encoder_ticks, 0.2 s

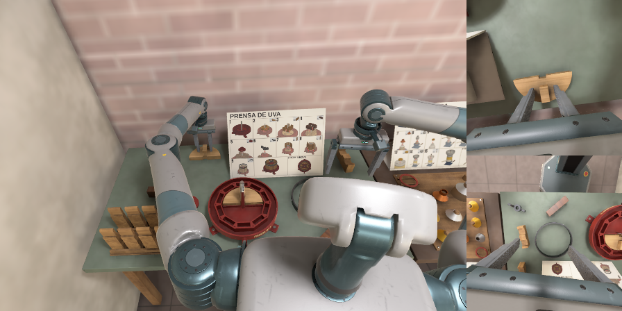R joints 103 40 -86 119 104 -95 80, 500 -165 249, 0 0 -100, 0 100 0, 128. L joints 83 33 -92 44 -90 82 -161, 782 413 39, 0 0 -100, -14 99 0, 50. Torso joints 653. Base. Camera -113 122 925, 69 12 -71, 12 -99 -5
3218,2502,1065,3406,3236,963,2964,128,2996,2421,1007,2545,1020,2983,218,50,653,0,0,2048

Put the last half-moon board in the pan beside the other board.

3218,2502,1065,3406,3236,963,2964,128,2996,2421,1007,2545,1020,2983,223,10,653,0,0,2048
